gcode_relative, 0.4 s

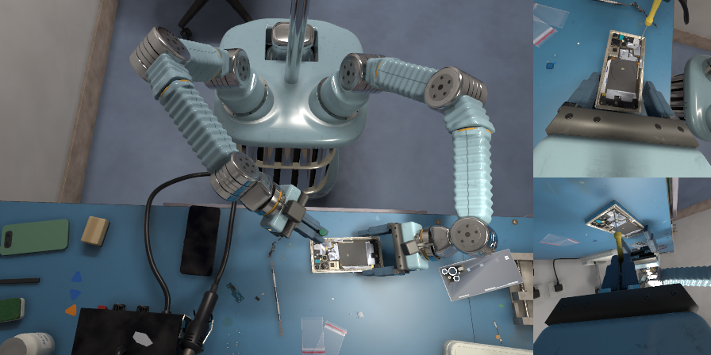R 578 36 99, 35 76 -54, -91 42 0, 8. L 601 157 23, 4 -74 -67, -100 -6 0, 77. Camera 754 -78 930, -34 0 -94, -3 100 1

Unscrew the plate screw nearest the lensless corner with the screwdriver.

T1 G91 G1 X1.7 Y0.0 Z0.0 A0.5 B0.1 C13.3 S0.2
T2 G91 G1 X0.0 Y0.0 Z0.0 A0.0 B0.0 C0.0 S67.5
